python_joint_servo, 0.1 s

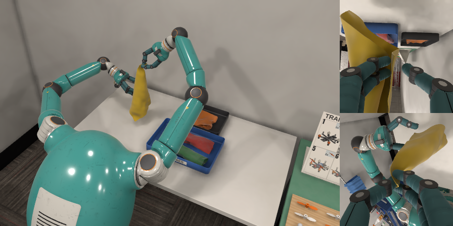R joints 149 47 -77 55 143 -89 154, 545 39 354, -13 65 -75, -23 -75 -62, 0, tips 0 -4 145, 12 2 147, -12 0 146. L joints 94 68 -44 82 -40 69 25, 587 100 160, -5 -92 -39, 100 -6 1, 17, tips 0 18 145, 12 -17 147, -12 -17 147. Torso joints 319. Base. Camera -632 -590 1163, 71 29 -64, 42 -91 5
right.servo_j([2.596, 0.818, -1.352, 0.968, 2.492, -1.547, 2.686])
right.gripper.move(0.000)
right.move_thumb(0.000, -0.004, 0.145)
right.move_index(0.012, 0.002, 0.147)
right.move_middle(-0.012, 0.000, 0.146)
left.servo_j([1.645, 1.180, -0.768, 1.424, -0.690, 1.206, 0.442])
left.gripper.move(0.017)
left.move_thumb(0.000, 0.018, 0.145)
left.move_index(0.012, -0.017, 0.147)
left.move_middle(-0.012, -0.017, 0.147)
torso.move(0.319)
base.move(0.000, 0.000, 0.000)

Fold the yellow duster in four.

right.servo_j([2.596, 0.818, -1.352, 0.968, 2.492, -1.547, 2.687])
right.move_thumb(0.000, 0.020, 0.129)
right.move_index(0.012, -0.020, 0.134)
right.move_middle(-0.012, -0.019, 0.135)
left.servo_j([1.639, 1.185, -0.767, 1.436, -0.690, 1.199, 0.444])
left.gripper.move(0.009)
left.move_thumb(0.000, 0.013, 0.145)
left.move_index(0.012, -0.012, 0.147)
left.move_middle(-0.012, -0.012, 0.147)
